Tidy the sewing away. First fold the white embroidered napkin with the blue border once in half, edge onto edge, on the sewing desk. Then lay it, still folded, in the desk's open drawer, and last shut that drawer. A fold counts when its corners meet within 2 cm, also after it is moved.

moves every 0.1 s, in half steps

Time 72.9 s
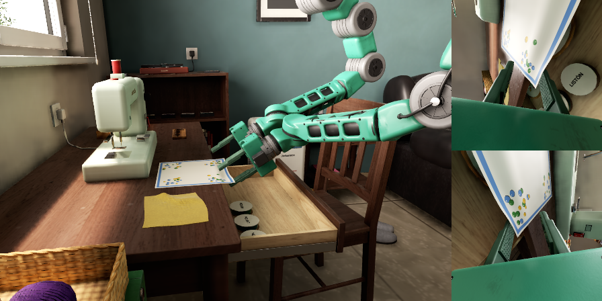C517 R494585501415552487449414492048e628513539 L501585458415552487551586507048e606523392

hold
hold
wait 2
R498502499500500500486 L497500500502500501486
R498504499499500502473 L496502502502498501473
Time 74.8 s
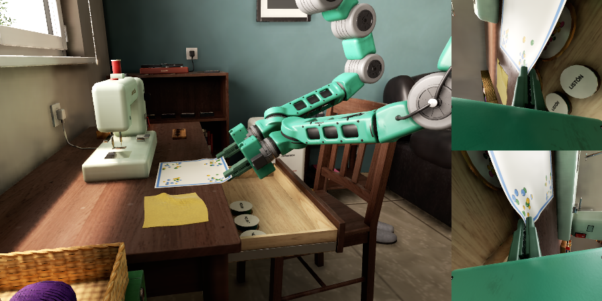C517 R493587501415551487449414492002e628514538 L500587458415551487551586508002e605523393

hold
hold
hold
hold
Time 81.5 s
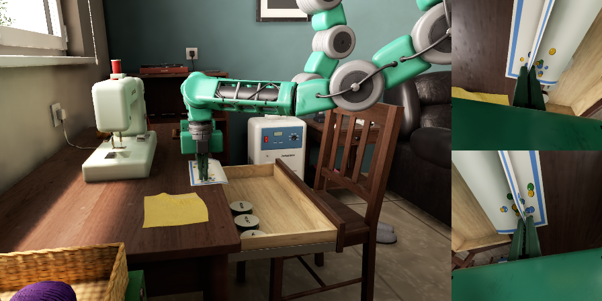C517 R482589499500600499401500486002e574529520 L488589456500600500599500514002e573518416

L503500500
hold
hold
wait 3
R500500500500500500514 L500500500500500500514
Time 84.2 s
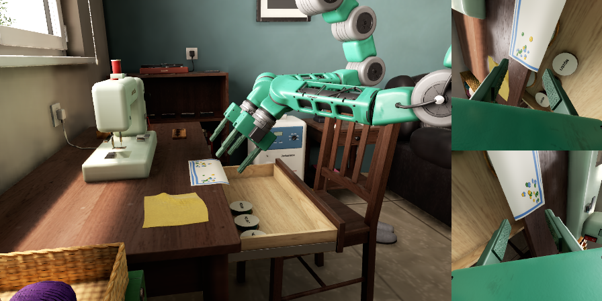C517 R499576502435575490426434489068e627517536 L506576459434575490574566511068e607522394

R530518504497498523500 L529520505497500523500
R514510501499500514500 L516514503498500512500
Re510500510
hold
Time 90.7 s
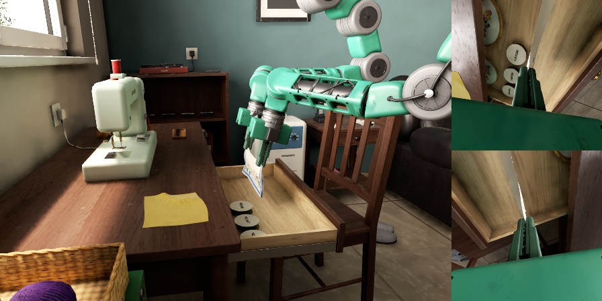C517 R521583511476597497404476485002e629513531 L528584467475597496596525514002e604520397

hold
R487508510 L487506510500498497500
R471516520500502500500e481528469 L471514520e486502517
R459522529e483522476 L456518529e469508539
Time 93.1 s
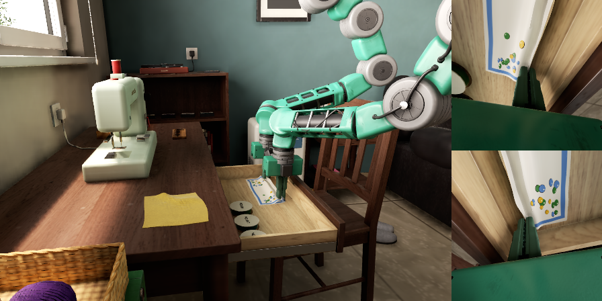C517 R540615521496600499401496485002e630515520 L547614478497600499599503515002e599525402

Re503516503
R500500500501500498500
Re504516501
Re506516499
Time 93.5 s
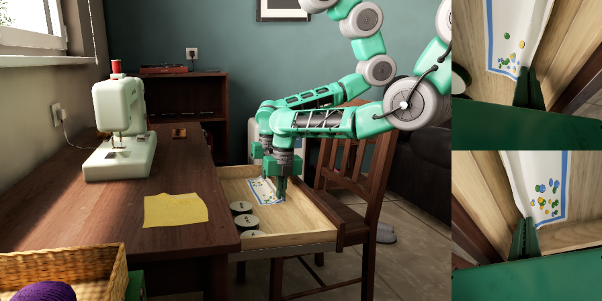C517 R540614521497600500401497485002e630515520 L547614478497600500599503515002e599526402

Re507514498
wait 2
R504500501 L504500501
R509500502500500500514 L509500502500500500514
R512500502 L512500502
R510498500 L510498500
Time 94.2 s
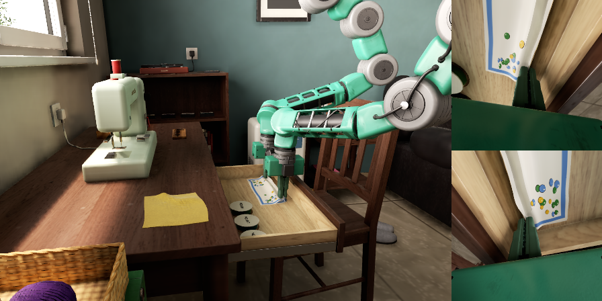C517 R542614522497600500401497485002e631515520 L548614478497600499599503515002e599526402

R507498501e510502498 L507498501e503498497
R504496501e510504498 L504496501
R506486502 L506486499
R504470501 L506470502
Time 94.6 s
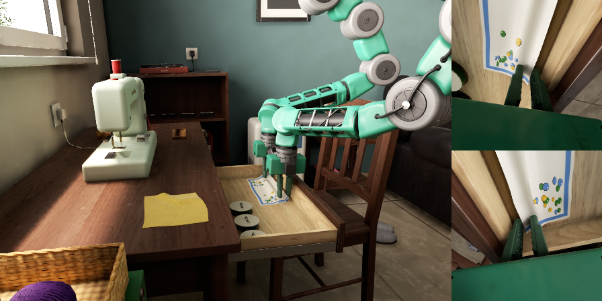C517 R543612522497600499401497485016e632515520 L549612478497600500599503515016e599525401

R504454501 L504454501
R501442498 L502442501
R498426499 L497426500
R496418499 L496418499
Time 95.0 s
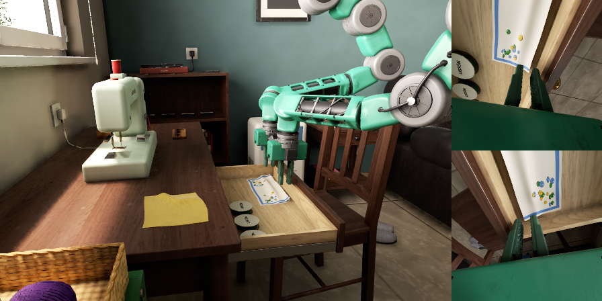C517 R543600522497600500401497485016e635511520 L549600478497600500599503515016e601523399

R494422501 L496424499
R496438499 L496438499
R497462500 L497462500
hold
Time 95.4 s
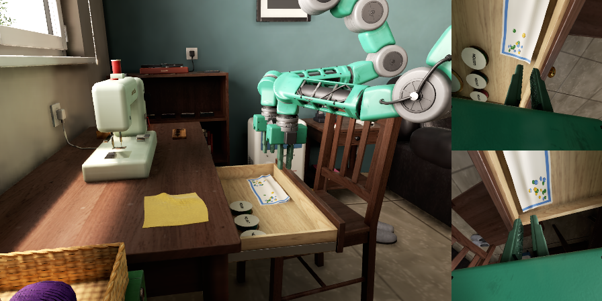C517 R542589522497600500401497485016e637508520 L549589478497600500599503515016e601521399

hold
L500500500
hold
R499496502e498490496 L513500500499500502500e503488493
R499488504e500488490 L535500498
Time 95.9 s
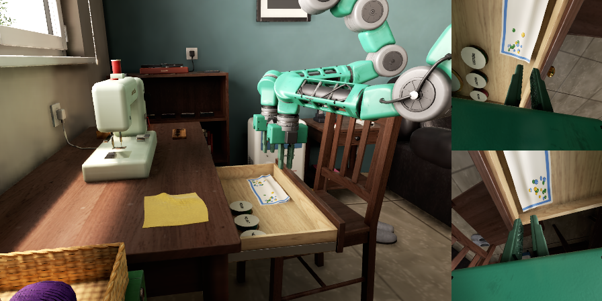C517 R542589522497600499401497485016e637508520 L550589478497600499599503515016e601521399

R499480507e500492484 L565500496499500504504
R501480508e501502483 L591500496499500507500
R498478509e503506484 L608496497499502507507e505498465
R498478509 L612496495499502507500e493494451
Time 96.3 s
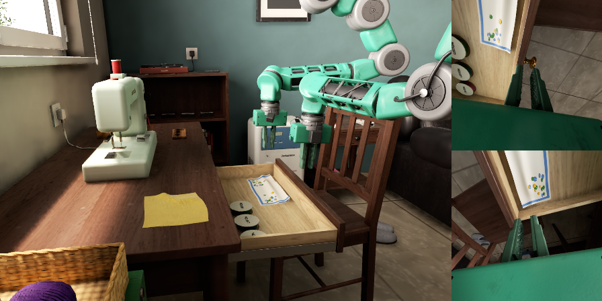C517 R542585524497600499401497485016e637507517 L568589478492600498599508515017e603519390

R498478509 L605508497499500507508
R498478509 L592528494499500507500
R500478510 L567558497499500507500
R498478512 L531586499499500507500
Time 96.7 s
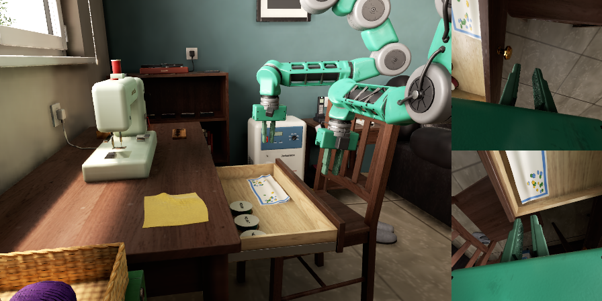C517 R542581525497600499401497485016e637507514 L584596477486599498598514515024e599519385

R498478509 L503594500499500507500
R498478509 L486582499499500507500
R498478509 L476554498499500507500
R498478509 L465528495
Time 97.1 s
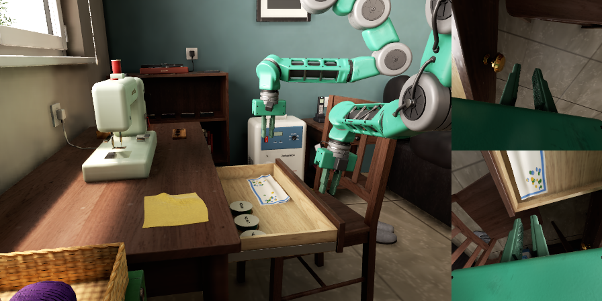C517 R541576527497600500401497485016e636507512 L581610476481598497597519515024e598523387

R499482507 L457510493499500504500
R499490504 L453502491499500504500
Re498512496 L448502491501500506500
L432500489501500508500
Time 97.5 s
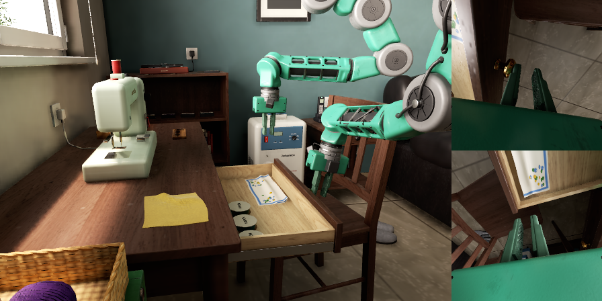C517 R542575528497600500401497485016e636507510 L575611475480598496597520515023e600523387

L410500487498500512500
L397500484497500513500
L397500484497500513500
L397500484499502514500
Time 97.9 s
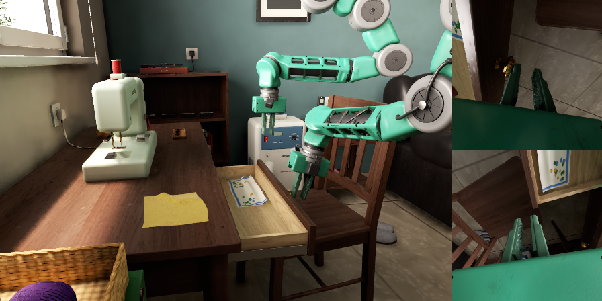C517 R542575528497600500401497485016e636508510 L556611472474596496595527514023e602524389

L396500486499500514500
L394500484499500514500
L394500484497500513500
L396500486496502515500
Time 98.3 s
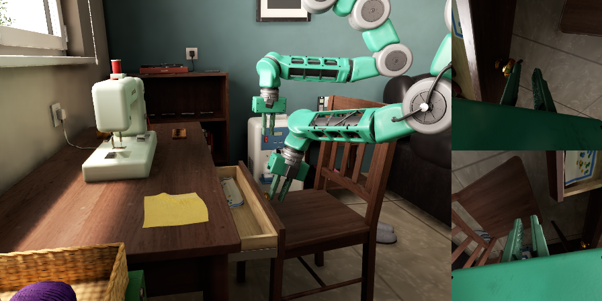C517 R542575528497600500401497485016e636508510 L538611470467594495593534514023e603525393

L396500486497500516500
L396498486499500514500e488500531
Re501504496 L394498484499500514500
L394498484497500513500
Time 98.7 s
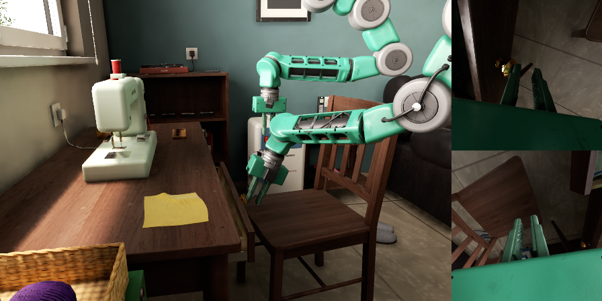C517 R542574528497600500401497485016e636507510 L522612467460592494590540514023e601526399

L402498488497500513500
L414496490498500512500
L437496493500502510500
L464496497
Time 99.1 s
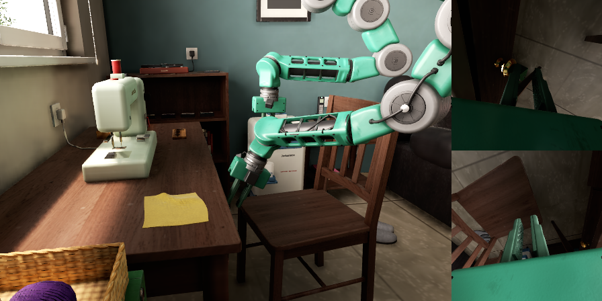C517 R542575528497600500401497485016e636508510 L507612465455589493588546513023e598527404

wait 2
L492494501
hold
R496500499
R494500498
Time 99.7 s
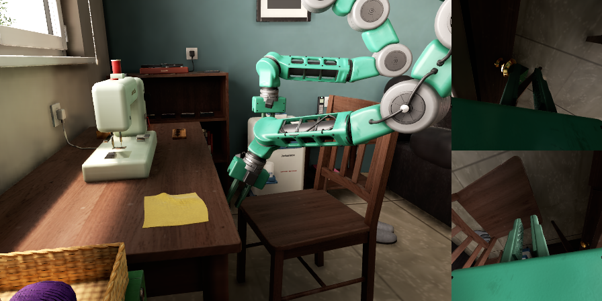C517 R541575528497600500401497485016e636508510 L506612465454588493588547513023e598527404

hold
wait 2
L489494501
L484494500
L480494499
